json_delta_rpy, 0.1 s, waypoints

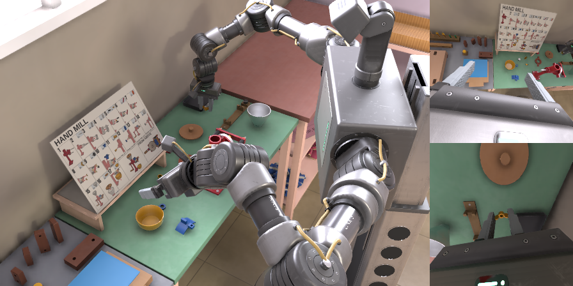R 509 -494 758, 1 -12 -99, 98 -22 3, 28. L 511 272 1116, 60 -45 -66, -60 -80 0, 110. Base. Camera 318 1047 1908, 8 -75 -65, -99 -10 0

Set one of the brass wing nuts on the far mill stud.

{"right": {"position": {"x": -17.9, "y": 30.9, "z": 12.9}, "rotation": {"roll": 13.0, "pitch": -8.9, "yaw": 1.3}, "grip": 0.14}, "left": {"position": {"x": -1.0, "y": -0.1, "z": -0.4}}}
